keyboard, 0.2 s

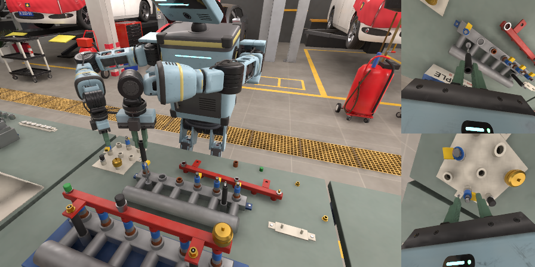R -437 553 804, 0 100 0, 51 0 -86, 36. L -200 408 577, -1 100 0, 100 1 1, 17. Base. Camera 1486, 0 54 84, 100 0 0

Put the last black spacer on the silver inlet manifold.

R> f4 w1 L> a1 f7 w5 x17
